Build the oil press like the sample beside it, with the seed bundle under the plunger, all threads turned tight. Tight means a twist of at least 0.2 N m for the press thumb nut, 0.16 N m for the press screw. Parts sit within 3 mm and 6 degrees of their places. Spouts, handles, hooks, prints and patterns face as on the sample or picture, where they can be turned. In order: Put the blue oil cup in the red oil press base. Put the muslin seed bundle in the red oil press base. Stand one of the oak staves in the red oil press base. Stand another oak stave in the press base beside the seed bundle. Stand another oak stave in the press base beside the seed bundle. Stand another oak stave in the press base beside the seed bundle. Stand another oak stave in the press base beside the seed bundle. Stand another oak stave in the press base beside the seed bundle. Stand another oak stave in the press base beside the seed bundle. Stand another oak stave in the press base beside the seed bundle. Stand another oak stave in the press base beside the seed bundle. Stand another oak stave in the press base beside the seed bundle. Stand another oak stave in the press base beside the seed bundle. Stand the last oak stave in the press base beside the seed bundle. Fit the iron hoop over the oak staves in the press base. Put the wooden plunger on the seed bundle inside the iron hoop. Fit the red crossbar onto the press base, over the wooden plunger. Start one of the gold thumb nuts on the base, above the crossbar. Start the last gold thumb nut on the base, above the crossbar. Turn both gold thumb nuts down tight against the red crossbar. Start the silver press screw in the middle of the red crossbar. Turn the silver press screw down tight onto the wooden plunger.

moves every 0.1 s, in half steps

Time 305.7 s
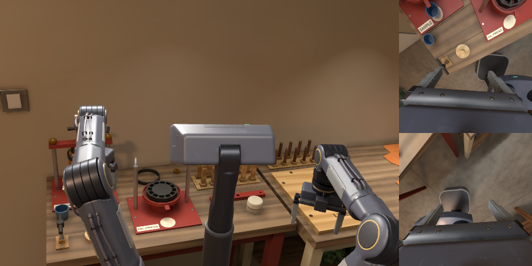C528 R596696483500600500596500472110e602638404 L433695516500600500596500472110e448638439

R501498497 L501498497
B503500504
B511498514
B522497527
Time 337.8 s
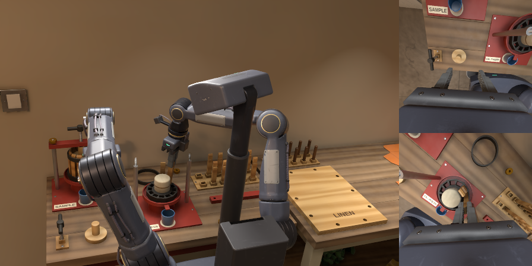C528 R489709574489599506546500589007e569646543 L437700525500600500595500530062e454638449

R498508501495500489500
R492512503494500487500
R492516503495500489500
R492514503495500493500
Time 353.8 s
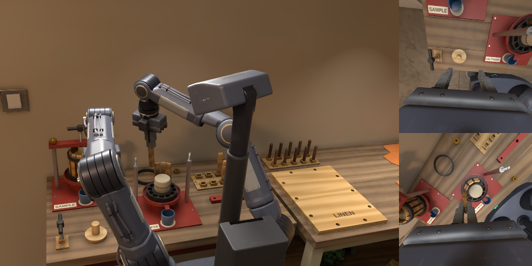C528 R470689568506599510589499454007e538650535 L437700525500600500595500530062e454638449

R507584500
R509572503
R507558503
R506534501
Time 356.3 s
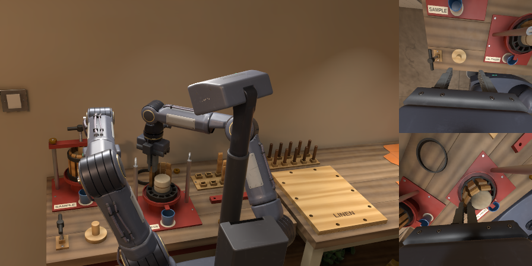C528 R472713570500600499589500454007e545651541 L437700525500600500595500530062e454638449

R503500501501500502510
hold
R503500501
hold
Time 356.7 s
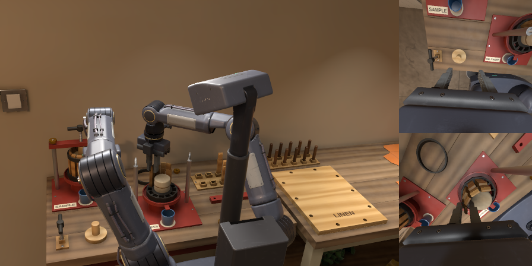C528 R472714571499600499589500454017e545651542 L437700525500600500596500530062e454638449

hold
hold
R502486499
R502466499e499502503
R507444500
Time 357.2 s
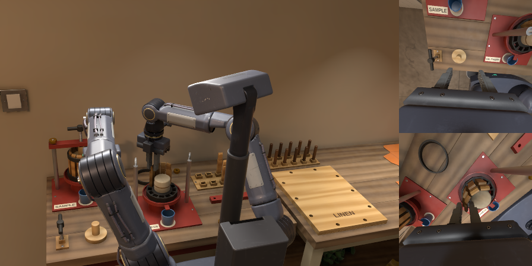C528 R472710571499600500589500454017e545651541 L437700525500600500596500530062e454638449

R512424504
R532430515500484500507
R562454530500452500500
R584486545500426500500
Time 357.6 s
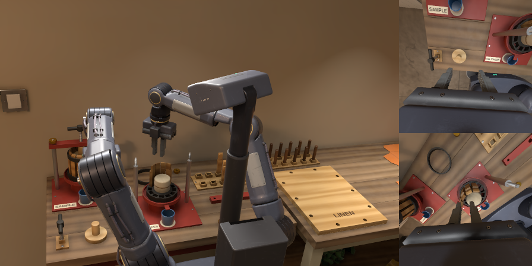C528 R477698573499600500593500463019e550649541 L437700525500600500595500530062e454638449

R592508549500412500500
R593520548500406500500
R596522548502404499500
R597524550502404499500
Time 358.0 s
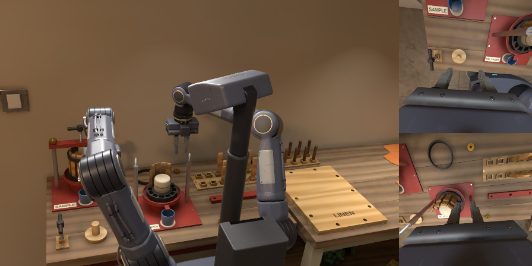C528 R497700584499600500596501528024e566648545 L437700525500600500595500530062e454638449

R594524549500404500500
R594522549500404500500e565512516
R593522551500404500500
R595524551500402500500
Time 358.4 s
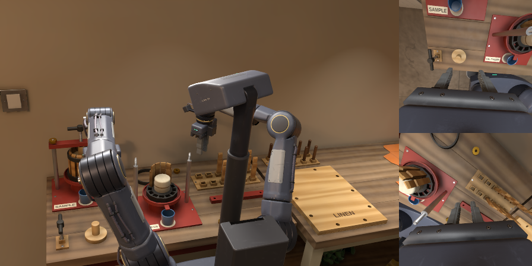C528 R519706597499600499546501589024e581650548 L437700525500600500595500530062e454639449

R594522549502402499500
R590528547502408499500
R579536541500420500500
R556548529500444500500
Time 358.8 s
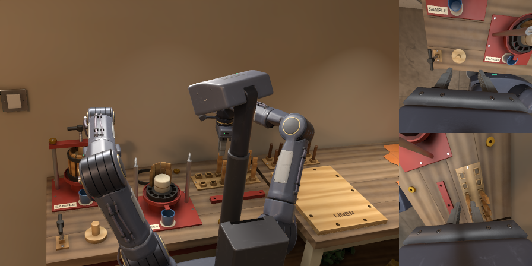C528 R538712607500600499481500598024e591653549 L437700525500600500595500530062e454639449

R529558514502474499500
R509558503
R504552499
R502534499500500500500
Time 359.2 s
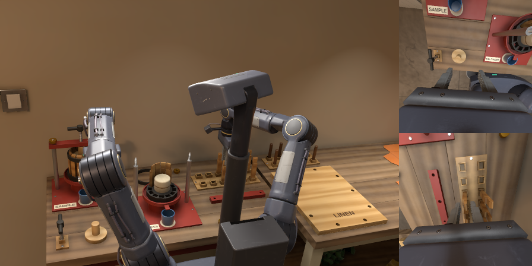C528 R542725609500600500470500595024e594655551 L437700525500600500595500530062e454639449

R501514497
hold
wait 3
R499498498
hold
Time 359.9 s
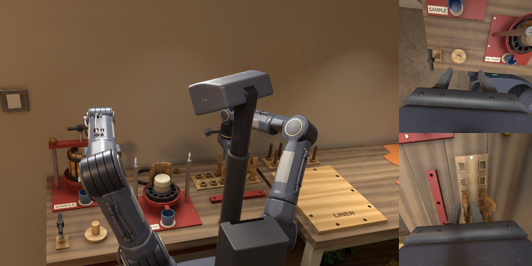C528 R542727609500600500470500595024e594655552 L437700525500600500595500530062e454639449

R499500498
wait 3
R501498497500500500476
hold
hold
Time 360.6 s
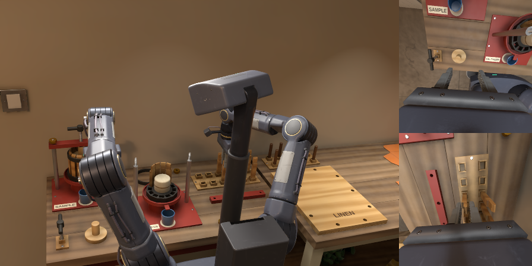C528 R542727609500600500470500595012e594655552 L437700525500600500595500530062e454639449

hold
hold
hold
R502488499
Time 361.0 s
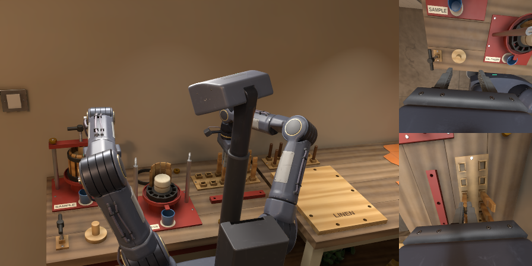C528 R542727609500600500470500595007e594655552 L437700525500600500595500530062e454639449

R502470499
R494448495500502500500
R485432489500506500500e494490492
R467424477503524501500
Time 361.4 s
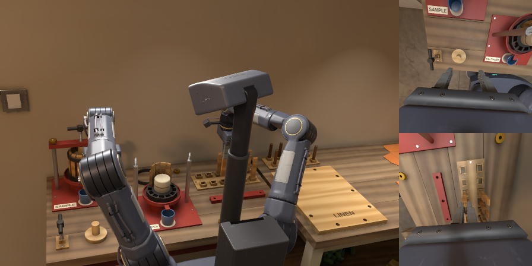C528 R541717608500600500472500596007e593654550 L437700525500600500596500530062e454638449

R440428459503548501500
R420436443503564501500
R415442439504568502500
R415444439504568502500
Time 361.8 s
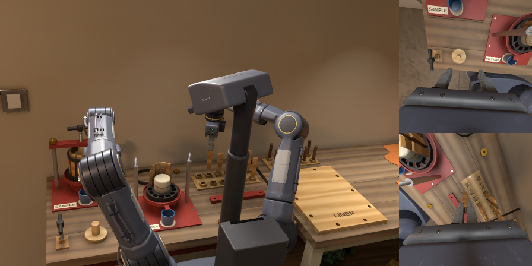C528 R523701596500600503520497598007e585648546 L437700525500600500595500530062e454638449

R412442439504570502500
R413442441504572502500
R412442439503572505500
R411444437505572507500
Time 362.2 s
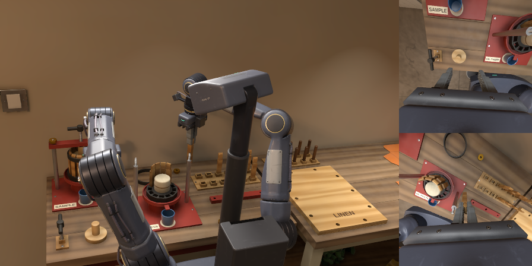C528 R506690585500600506562496578007e572645542 L437700525500600500595500530062e454638449

R414452438503570505500
R408458437505570507500
R406470436505570507500
R408490437505566507500e423512483
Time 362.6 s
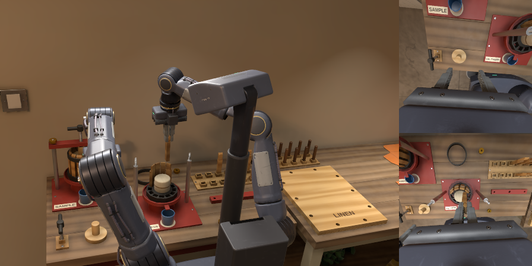C528 R483681570500600509595497531007e555645538 L437700525500600500595500530062e454638449

R416514441505560507500
R435540455502546506500
R464562476501522504500
R487580495
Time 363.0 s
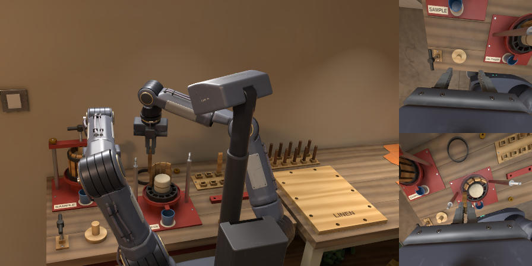C528 R471690562500599511600499505007e545647536 L437700525500600500596500530062e454638449

R501582504
R506576505
R505556504
R504534502
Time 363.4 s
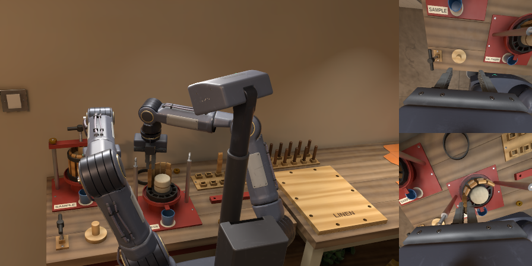C528 R471706563500599511600500504007e547648538 L437700525500600500596500530062e454638449

R503514501
hold
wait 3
R504498499
hold
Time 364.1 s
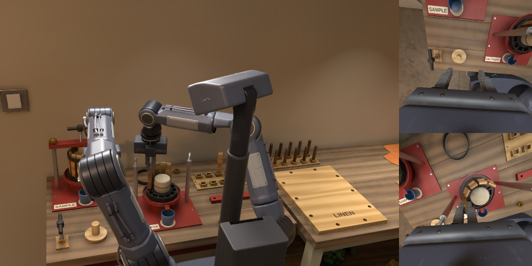C528 R471708563499599511600500505007e548648538 L437700525500600500595500530062e454638449

hold
R503498498
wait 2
R502504499
R503508498
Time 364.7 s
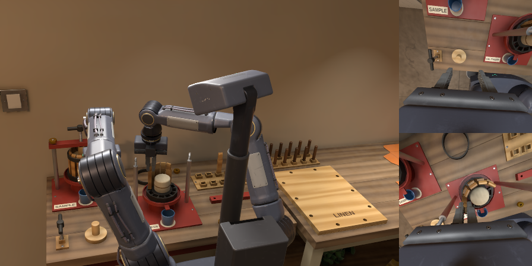C528 R471708563499599511600500505007e548648538 L437700525500600500595500530062e454638449

R503506498
R504502495
R502500492
R502500492
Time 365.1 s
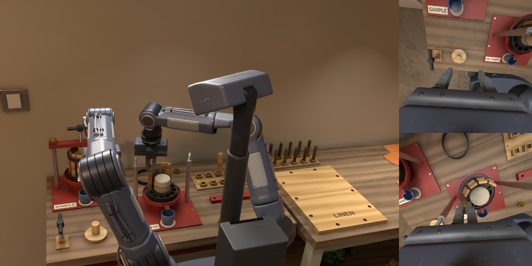C528 R471709563500599512600500505007e548648538 L437700525500600500595500530062e454638449

R502502496493500500500
R502506503487500499500
R503512508486500500500
R501516509488500501500
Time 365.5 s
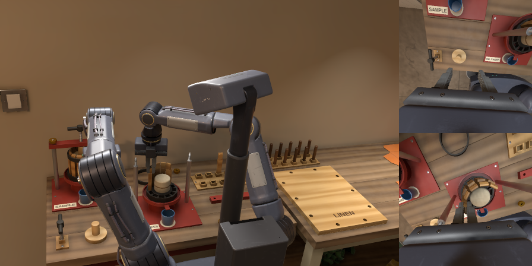C528 R471711564500600504600500505007e547649540 L437700525500600500595500530062e454638449

R501516509490500500500
R502512506493500500500
R502508503
hold
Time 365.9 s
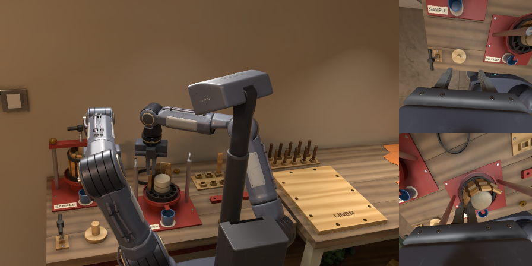C528 R471713565500600500600500505007e546651543 L437700525500600500595500530062e454638449

hold
R503500501500500500510
hold
hold
hold
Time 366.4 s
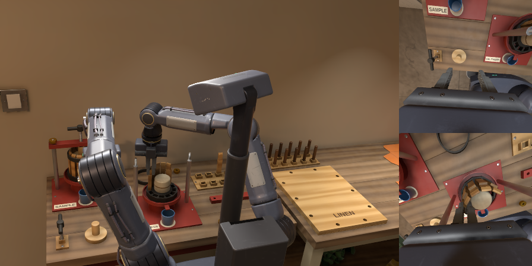C528 R471713565500600499600500505007e546652543 L437700525500600500595500530062e454638449

hold
hold
R503488498
R503468498
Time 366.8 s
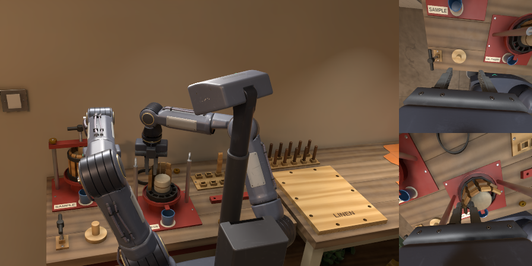C528 R471713566500600499600500505017e546651543 L437700525500600500596500530062e454638449

R506446501
R512430507500496500500
R532432526500480500507
R561448550500454500500e540498519
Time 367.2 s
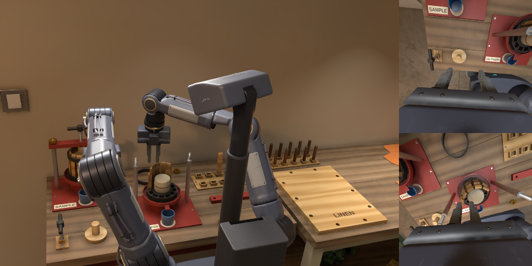C528 R474700568500600500599500511017e548650542 L437700525500600500595500530062e454638449

R583470569500436500500e558500528
R593484579500428500500e565502528
R596498580502426499500e564506526
R593512579500426500500
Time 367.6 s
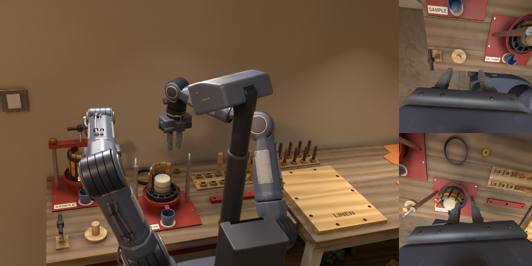C528 R493696585500600500581500558024e561650548 L437700525500600500596500530062e454638449

R593524579500426500500
R591530576500426500500
R590532574502426499500
R591534576502426499500
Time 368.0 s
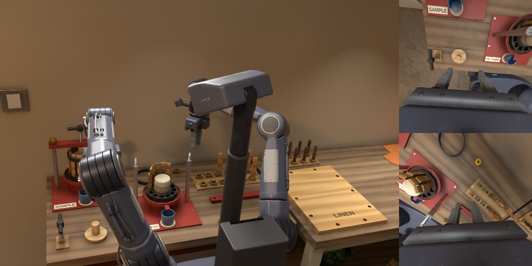C528 R513702602500600500538500592024e573654553 L437700525500600500595500530062e454638449

R591534576500426500500
R591534576500424500500
R582538570501432502500
R567544556503446501500
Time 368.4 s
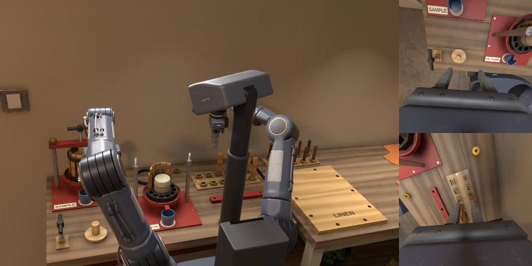C528 R532710619500600499485501599024e582659559 L437700525500600500595500530062e454638449

R543550534502466499500e525528522
R524558517502482499500
R509558506500496500500
R502550499
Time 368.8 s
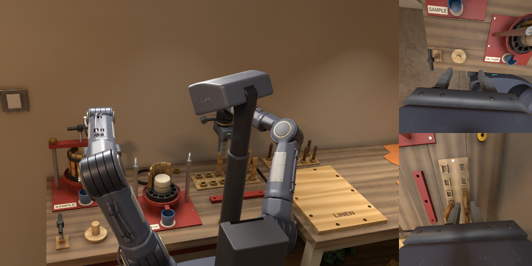C528 R538722624500600500470500595024e587664562 L437700525500600500595500530062e455639449

R499532498
R501514497
hold
hold
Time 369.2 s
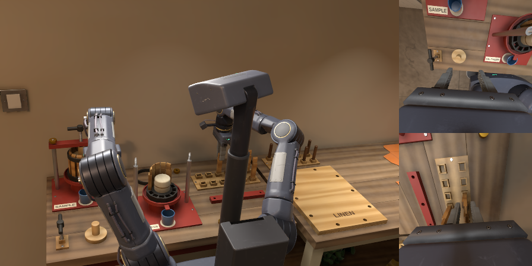C528 R538727624500600500470500595024e587665563 L437700525500600500595500530062e455639449

hold
hold
hold
R499498498
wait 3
R501500497500500500476
hold
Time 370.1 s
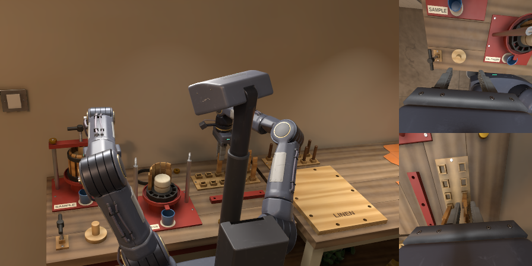C528 R538727624500600500470500595024e587665563 L437700525500600500595500530062e454639449

hold
hold
hold
hold
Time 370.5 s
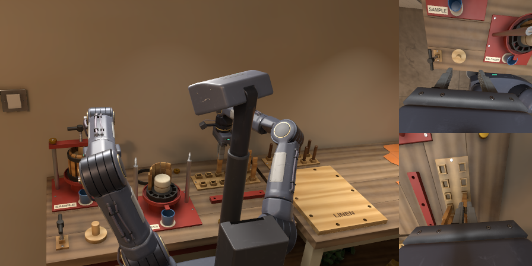C528 R538727624500600500470500595007e587665563 L437700525500600500595500530062e454639449

R500486500
R499468498
R494448492500502500500
R489428483500506500500
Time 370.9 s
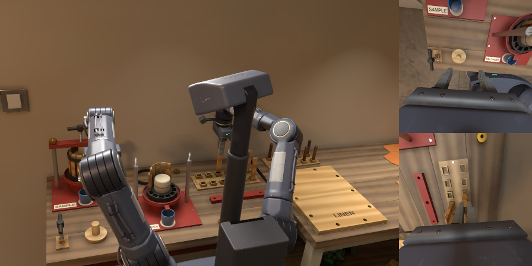C528 R537719623500600499471501596007e586664562 L437700526500600500595500530062e455639449

R469422465503518501500
R447428440504534502500
R433440423502544503500
R425442415502548503500
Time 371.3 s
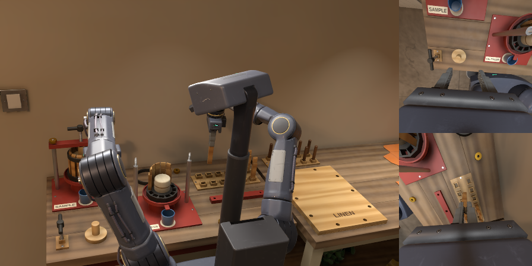C528 R524704610499600502498498600007e582656555 L437700525500600500595500530062e455639449

R425444418502548503500
R425444418502548503500
R428444419501548504500
R428446419501548504500e464484479
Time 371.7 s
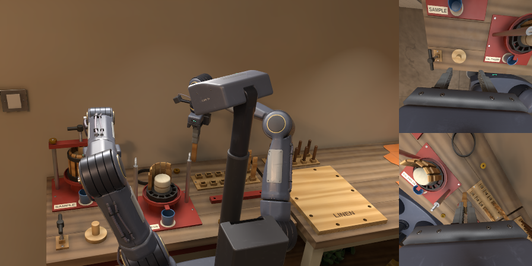C528 R510694594498600504529497596007e575649548 L437700525500600500595500530062e454639449

R425446418502548506500
R424450417502548506500
R424458414502548506500
R421470413502548506500
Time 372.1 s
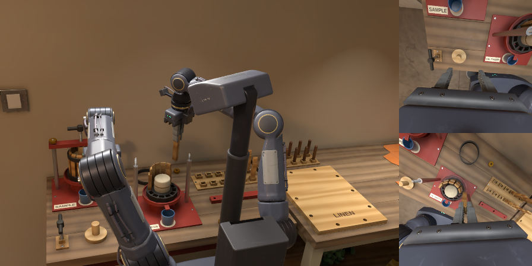C528 R491682574495600508564497576007e565646542 L437700525500600500595500530062e454638449

R421488413500548507500
R424510417500546507500
R440536437501536504500
R461560461
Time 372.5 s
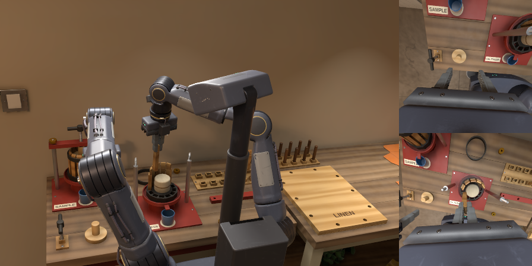C528 R475687558495599510584499554007e554645537 L437700525500600500595500530062e454638449

R480578485
R496584501e507510522
R501576504
R503562505
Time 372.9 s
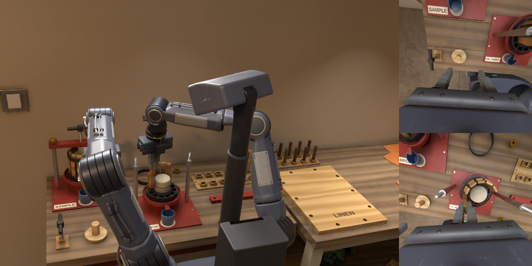C528 R474704558494599509584500554007e554647540 L437700526500600500595500530062e454638449

R502538503
R503514501
hold
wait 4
R504498499
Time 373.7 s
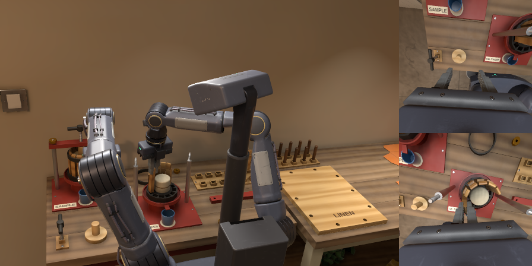C528 R474707559494599510584500554007e555647541 L437700525500600500595500530062e454638449

hold
hold
hold
R502504499
R502508499
